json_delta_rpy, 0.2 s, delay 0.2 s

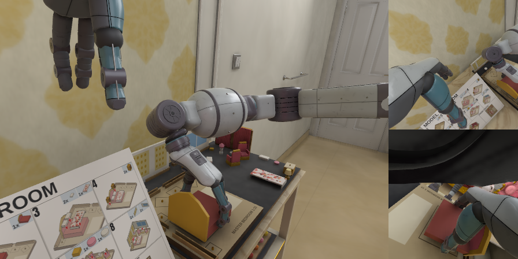R 513 180 879, 0 -1 -100, -98 -20 0, 111, tips 21 -6 154, 30 126 155, 6 124 155. L 464 452 1228, 0 0 -100, -100 0 0, 119, tips 22 14 152, 30 -130 154, 6 -130 154. Base. Camera 130 564 1287, 70 -63 -34, -65 -76 5

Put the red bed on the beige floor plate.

{"right": {"position": {"x": 3.2, "y": 0.0, "z": -2.7}, "rotation": {"roll": -0.7, "pitch": 0.1, "yaw": 0.0}, "grip": 0.81}}
